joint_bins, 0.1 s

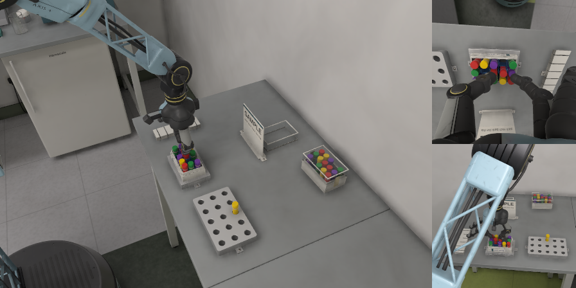R joints 43 42 33 109 -30 38 -76, 660 -179 104, 1 6 -100, 12 99 6, 29, tips 0 -28 176, 30 123 158, 0 24 178, -30 123 159. Torso joints 582. Base. Camera 349 -1009 910, 34 65 -68, 86 -50 -5

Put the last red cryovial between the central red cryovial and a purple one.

130 127 128 125 131 131 129 41 128 129 128 128 128 128 128 126 128 128 128 128 128 128 128 128
